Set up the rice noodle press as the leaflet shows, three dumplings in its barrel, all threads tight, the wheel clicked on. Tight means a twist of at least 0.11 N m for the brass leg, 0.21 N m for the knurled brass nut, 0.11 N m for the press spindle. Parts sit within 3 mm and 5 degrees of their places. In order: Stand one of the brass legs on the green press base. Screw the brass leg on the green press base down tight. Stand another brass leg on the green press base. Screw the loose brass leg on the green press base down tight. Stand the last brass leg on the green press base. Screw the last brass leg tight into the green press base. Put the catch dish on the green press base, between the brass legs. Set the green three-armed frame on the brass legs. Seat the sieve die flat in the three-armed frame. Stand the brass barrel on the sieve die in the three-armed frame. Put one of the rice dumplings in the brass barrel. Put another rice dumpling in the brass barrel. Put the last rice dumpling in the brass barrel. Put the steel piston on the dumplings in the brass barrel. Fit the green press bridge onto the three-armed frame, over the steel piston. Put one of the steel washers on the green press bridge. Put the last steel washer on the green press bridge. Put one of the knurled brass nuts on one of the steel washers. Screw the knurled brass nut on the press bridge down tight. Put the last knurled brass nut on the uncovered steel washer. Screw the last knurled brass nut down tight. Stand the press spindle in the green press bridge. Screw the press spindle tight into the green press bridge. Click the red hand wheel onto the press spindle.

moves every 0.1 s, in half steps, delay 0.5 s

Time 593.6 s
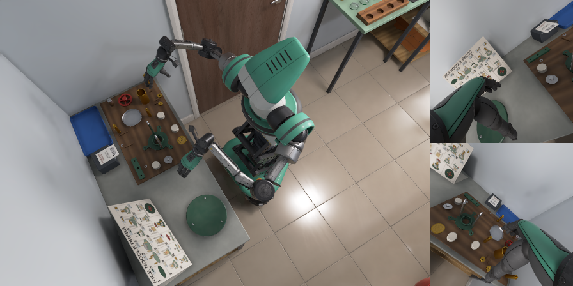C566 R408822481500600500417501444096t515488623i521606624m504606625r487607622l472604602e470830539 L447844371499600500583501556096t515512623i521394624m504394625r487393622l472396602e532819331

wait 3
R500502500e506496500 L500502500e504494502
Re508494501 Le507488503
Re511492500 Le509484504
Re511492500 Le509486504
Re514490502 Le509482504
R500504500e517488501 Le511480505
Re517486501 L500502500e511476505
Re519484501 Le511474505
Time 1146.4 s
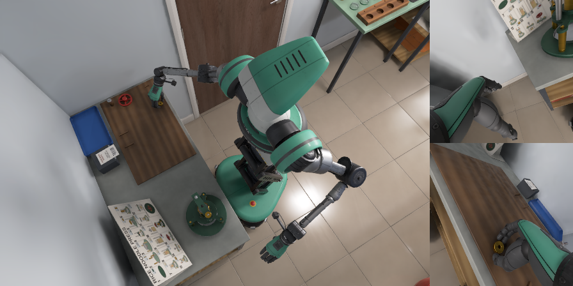C566 R390895490500600500450500414031t515525624i524571625m507571625r490540565l479539559e470815485 L542871276500600500577500563096t515512623i521399626m504394626r487393622l472396602e624805344

Rt500505500i500493500m500494500
Rt500503499i500498499m500498499
Rt500508497i499497498m500497497r500500499l500500499
Rt501514496i499495498m499495497r500500497l501500497
Rt501516495i499493498m499494497
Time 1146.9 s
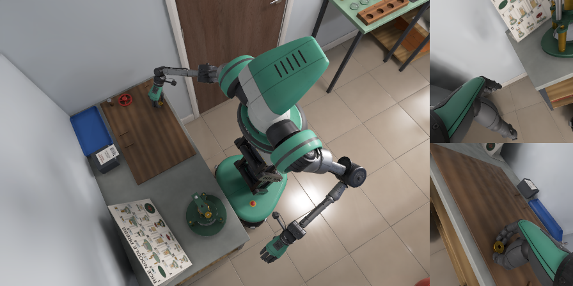C566 R390895490500600500450500414024t515527625i524566626m507566626r490540566l479539560e470815485 L542871276500600500577500563096t515512623i521399626m504394626r487393622l472396602e624805344

Rr500500497
Rt501514496i499492498m500493498r500500497l501500497
hold
Rr500500497
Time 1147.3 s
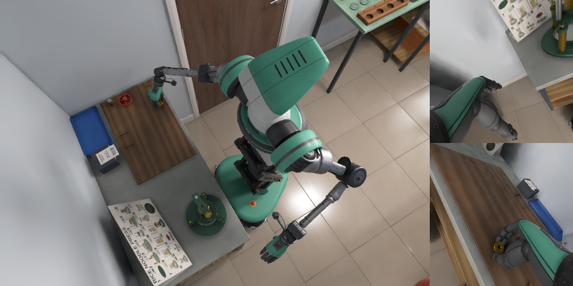C566 R390895490500600500450500414021t515528624i524565625m507564625r490540566l479539559e470815485 L542871276500600500577500563096t515512623i521399626m504394626r487393622l472396602e624805344

Rr500500497l500500498
hold
R500496500
R498484499r500501498l500501499
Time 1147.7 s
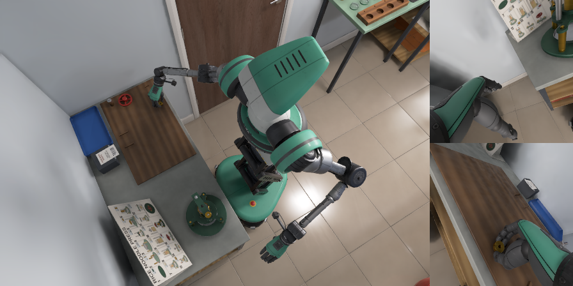C566 R390895490500600500450500414020t515530624i524565626m506564625r490540562l479539556e470815485 L542871276500600500577500563096t515512623i521399626m504394626r487393622l472396602e624805344

R498472495
R498460484
R497454466500498500500r499501499l500501499
R494448446
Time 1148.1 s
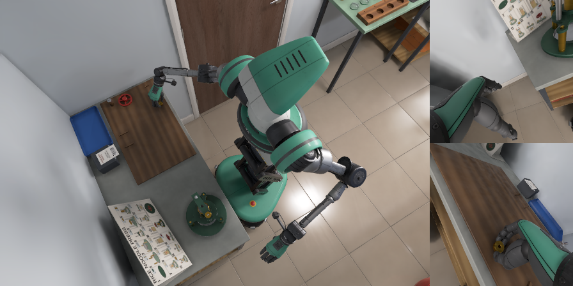C566 R390895490500600500450500414020t515529624i524565626m506564625r490540559l479539553e470815485 L542871276500600500577500563096t515512623i521399626m504394626r487393622l472396602e624805344

R492448430500498500500
R490450414497496501500m500493497r500501499l500501499
R490454403498496499500
R489454400498496499500
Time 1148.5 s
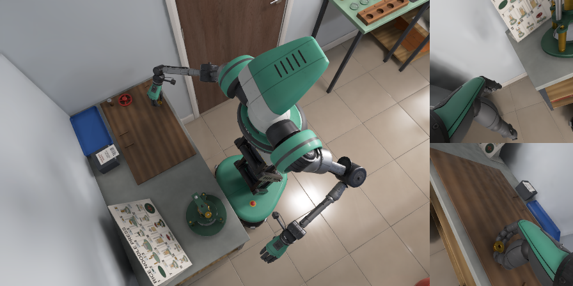C566 R390888488500600500450500414020t515529624i524565626m506564625r490541557l479540552e475817487 L542871276500600500577500563096t515512623i521399626m504394626r487393622l472396602e624805344

R489454400498496499500
R489454400498496499500
R489454400499496502500
R489456400499496502500
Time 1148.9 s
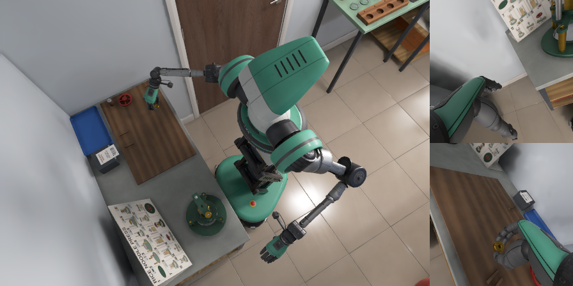C566 R389877472500600500452500412020t515529624i524565626m506564625r490542556l478541551e479819487 L542871276500600500577500563096t515512623i521399626m504394626r487393622l472396602e624805344

R489454400498496499500
R489454400498496499500
R490456405500496500500
R490460416500496500500
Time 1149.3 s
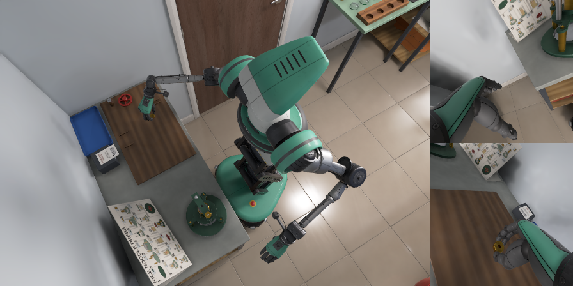C566 R386867450500600500454501411020t515529624i524565626m507564625r490542556l478542551e476821482 L542871276500600500577500563096t515512623i521399626m504394626r487393622l472396602e624805344

R492466430
R495476448497498501500
R497484466
hold
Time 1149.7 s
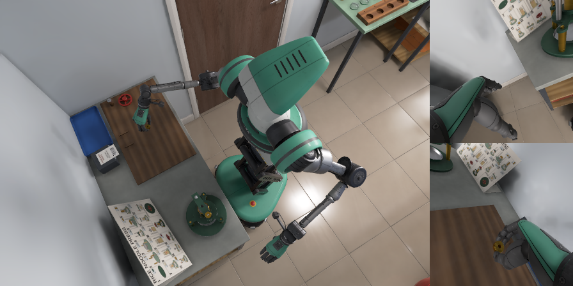C566 R384857428500600500457500410020t515529624i524565626m507564625r490542556l478542551e469821475 L542871276500600500577500563096t515512623i521399626m504394626r487393622l472396602e624805344

hold
hold
hold
hold
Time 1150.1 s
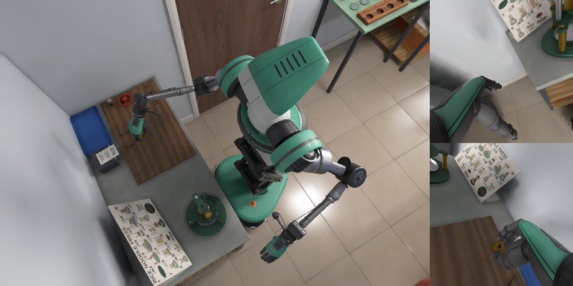C566 R383851414500600500459500409020t515529624i524565626m507564625r490542556l478542551e465820469 L542871275500600500577500563096t515512623i521399626m504394626r487393622l472396602e624805344

B497498506
B491496517
B483494530
B477491541
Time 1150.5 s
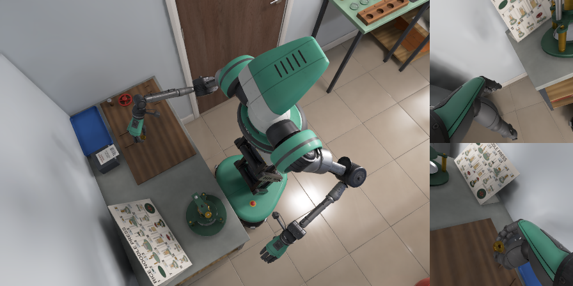C566 R383851413500600500459500409020t515529624i524565626m507564625r490542556l478542551e465820469 L542871276500600500577500563096t515512623i521399626m504394626r487393622l472396602e624805344

B472488551
Rt502513496i498491497r500501500 B467486560
B463484567
B460483572
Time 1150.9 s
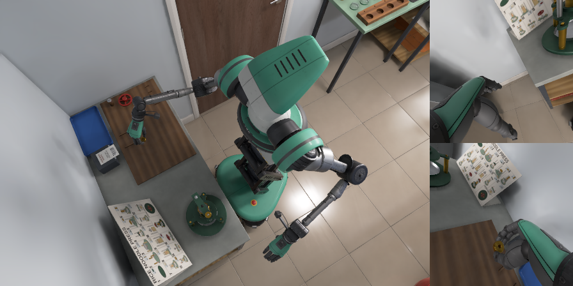C566 R384851408500600500463500407020t515529624i524565626m507564625r490542556l478542551e464820468 L550871279500600500574499567096t515512623i521399626m504394626r487393622l472396602e629805352

B459482575
B458482576
B459482576
B460483573
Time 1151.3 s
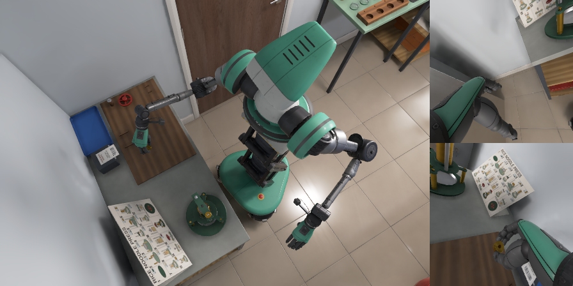C566 R395850394500600500480500402020t516529624i524564625m506564625r490543556l478542551e462820467 L581871295500600500561500579096t515512623i521399626m504394626r487393622l472396602e645805381

B463484567
B467486559
B472488551
B478491541
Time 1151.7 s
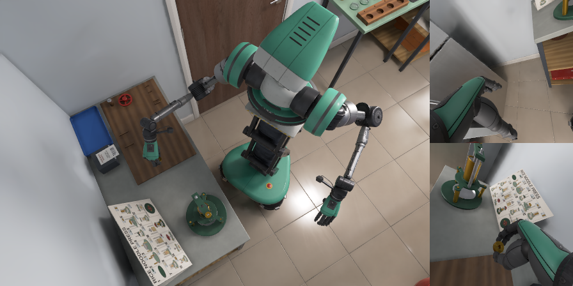C566 R411850378500600500503500400020t516529624i523564625m506563625r490543556l478542551e460820464 L615871324500600500542500591096t515512623i521399626m504394626r487393622l472396602e658805422

B484494529
B490497517
hold
hold
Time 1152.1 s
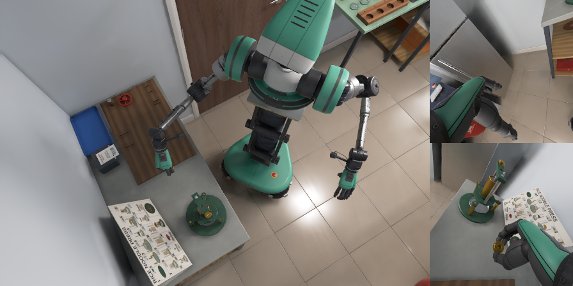C566 R426850369500600500521500402020t516529624i523564625m506563625r490543556l478542551e459820461 L636870353500600500524500597096t515512623i521399626m504394626r487393622l472396602e661805457

hold
hold
Rt500514496i499492498m500495498
hold
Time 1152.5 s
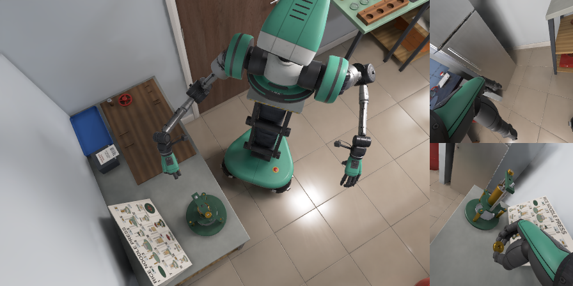C566 R432850366500600500527500404020t516529624i523564625m506563625r490543556l478542551e459820460 L642871363500600500518500598096t515512623i521399626m504394626r487393622l472396602e660805468

hold
hold
hold
hold
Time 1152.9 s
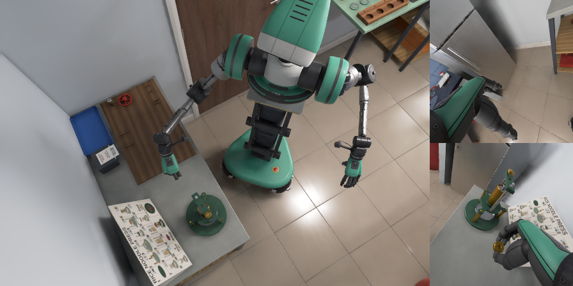C566 R431851365500600500527500404020t516529624i523564625m506563625r490543556l478542551e459820460 L642871362500600500518500598096t515512623i521399626m504394626r487393622l472396602e660805468

hold
hold
hold
hold
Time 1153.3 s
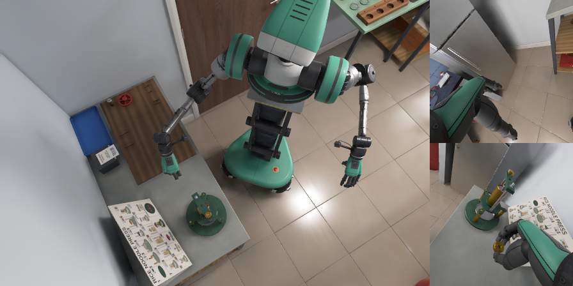C566 R431851365500600500527500404020t515529624i524564625m507564625r490543556l478542551e459820461 L642871362500600500519500598096t515512623i521399626m504394626r487393622l472396602e660805468

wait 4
R506488492
R514474482
R523458471500498500500
R530444458500496500500
R536432450500496500500
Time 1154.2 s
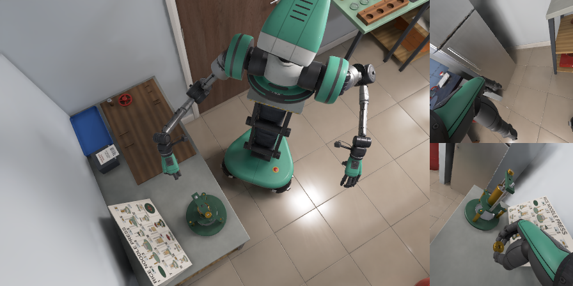C566 R431851365500600500527500404020t515529624i524564625m507564625r490543556l478542551e459820461 L642871362500600500519500598096t515512623i521399626m504394626r487393622l472396602e660805468

R541426443500496500500
R545428439500496500500t502514496
R547434435500496500500
R551450430500496500500
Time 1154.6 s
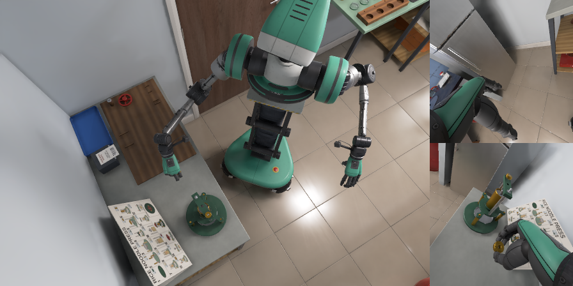C566 R435844361500600500528500404020t515529624i524564625m507564625r490543556l478542551e458818455 L642871362500600500518500598096t515512623i521399626m504394626r487393622l472396602e660805468

R551466428500496500500
R549484434498496499500
R541500443498496499500
R530508458
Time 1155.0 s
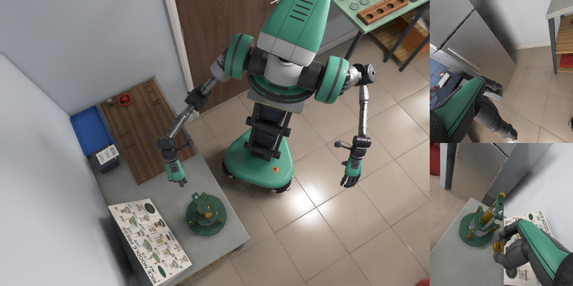C566 R444829348500600500531500405020t515529624i524564625m507564625r490543556l478542551e458812441 L642871362500600500519500598096t515512623i521399626m504394626r487393622l472396602e660805468

R520508474
R509506489
hold
R500500500
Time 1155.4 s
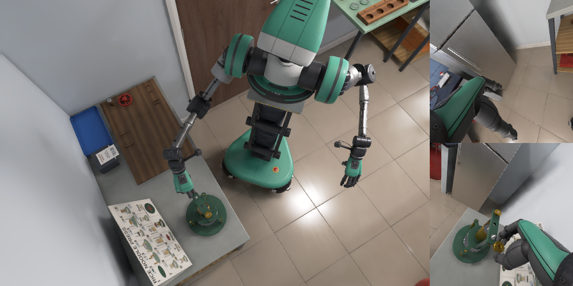C566 R455823333500600500534500406020t515529624i524564626m507564625r490543556l478542551e463806429 L642871362500600500519500598096t515512623i521399626m504394626r487393622l472396602e660805468

hold
hold
hold
hold
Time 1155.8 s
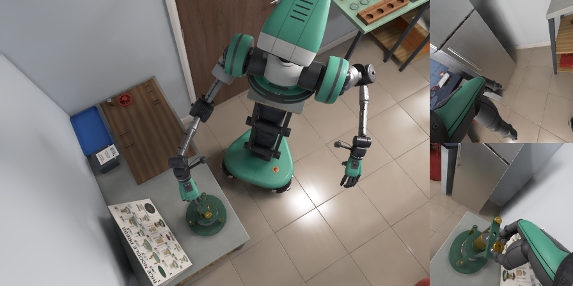C566 R459824328500600500535500406020t515529624i524564626m507564625r490543556l478542551e465805426 L642871362500600500518500598096t515512623i521399626m504394626r487393622l472396602e660805468

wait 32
R499502502
R497506503
R497510503
R499510502
R499510502
R499508502
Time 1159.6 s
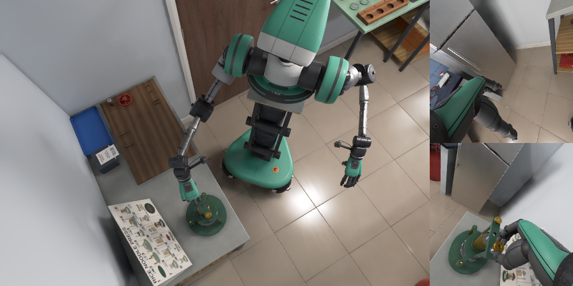C566 R459824328500600500535500406020t515529624i524564626m507564625r490543556l478542551e465805426 L642871362500600500519500598096t515512623i521399626m504394626r487393622l472396602e660805468

R500506500
R500504500
R500504500
hold
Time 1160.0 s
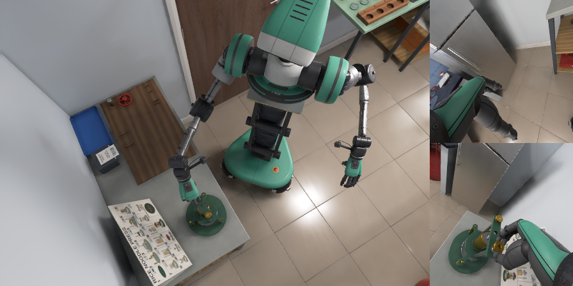C566 R458827329500600500535500406020t515529624i524564626m507564625r490543556l478542551e465806427 L642871362500600500518500598096t515512623i521399626m504394626r487393622l472396602e660805468

R500504500502498501500
hold
hold
hold
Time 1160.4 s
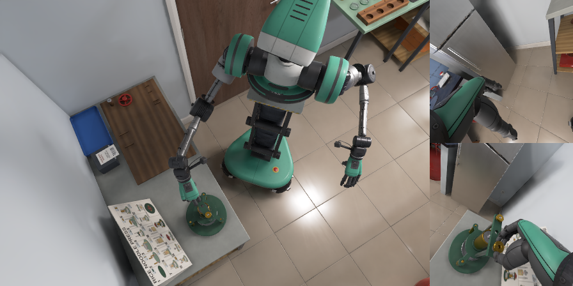C566 R458828329500600500535499406020t515529624i524564625m507563625r490543556l478542551e465807427 L642871362500600500519500598096t515512623i521399626m504394626r487393622l472396602e660805468

R500500500
R498498499
R500494500
R500488500t501514497i499491497m499495499
R500488500
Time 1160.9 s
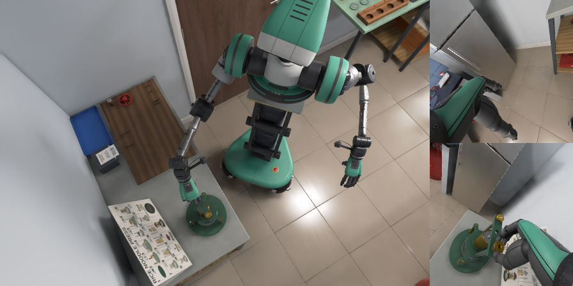C566 R458828329500600500535500406020t516529624i524564625m507563625r490543556l478542551e465806427 L642871362500600500518500598096t515512623i521399626m504394626r487393622l472396602e660805468

R500492500
R500496500
hold
R500498500
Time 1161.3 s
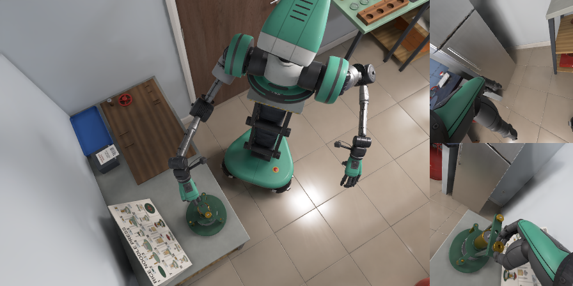C566 R458827329500600500535500406020t516529624i524564626m507564625r490543556l478542551e465806427 L642871362500600500518500598096t515512623i521399626m504394626r487393622l472396602e660805468

hold
hold
hold
hold
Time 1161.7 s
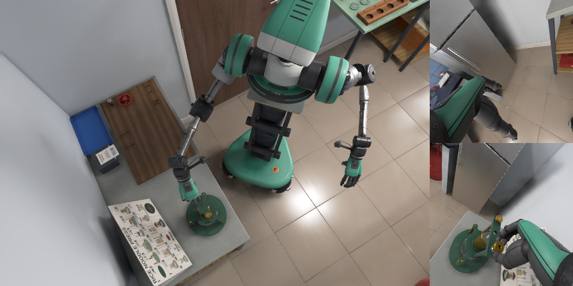C566 R458825329500600500535500406020t515529625i524564625m506564625r490543556l478542551e465805427 L642871362500600500519500598096t515512623i521399626m504394626r487393622l472396602e660805468

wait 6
R500502500
R501506498
R501508498
R500508500
R502508501
R502508501
R500506500
R500504500
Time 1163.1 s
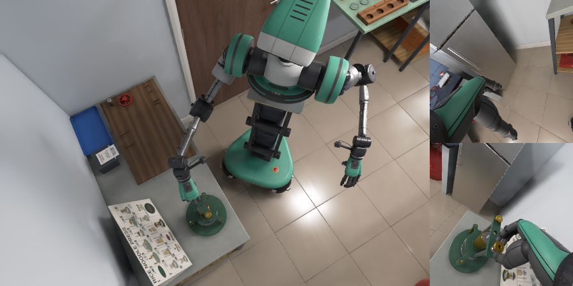C566 R458826328500600500535500406020t515529625i524564625m506564625r490543556l478542551e465806426 L642871362500600500518500598096t515512623i521399626m504394626r487393622l472396602e660805468

R500502500
hold
hold
R500504500
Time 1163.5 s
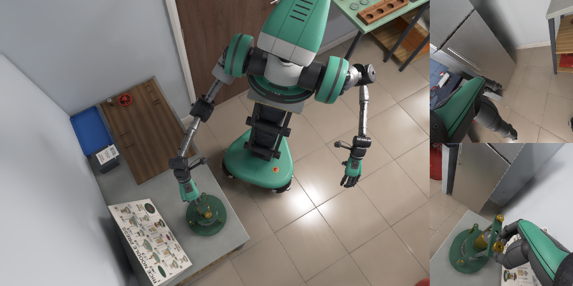C566 R458828329500600500535500406020t515529625i524563625m506564625r490543556l478542551e465806427 L642871362500600500519500598096t515512623i521399626m504394626r487393622l472396602e660805468

R500508500500508500500
R502506501500544500500
R502502501499582502500
R502500501499600502500t503514496
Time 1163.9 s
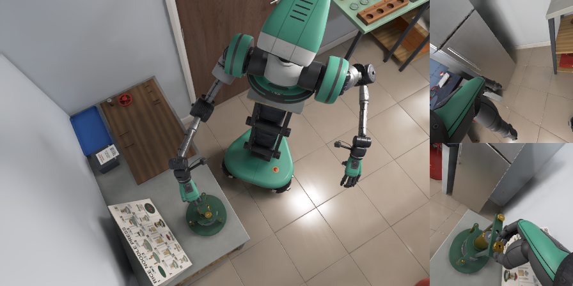C566 R458829328500600500535500406020t515529625i524563625m506564625r490543556l478542551e465806427 L642871362500600500518500598096t515512623i521399626m504394626r487393622l472396602e660805468

R502500501499602502500
R501500498499604502500
R501500498500604500500e536494465
R502500501500604500500e516468457
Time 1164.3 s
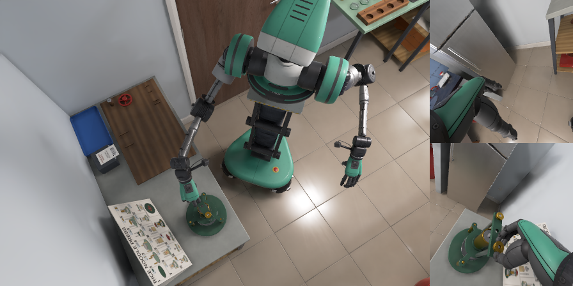C566 R458830329500600501513501401020t514529624i524563625m506564626r490543556l478542551e467811430 L642871362500600500519500598096t515512623i521399626m504394626r487393622l472396602e660805468

R499500502501604503500t503514496m500493497e511450446
R497500501501606503500
R497500501501598503500t502510497i498494498m500495498
R499498502502558501500t500504499i499498500m500499500
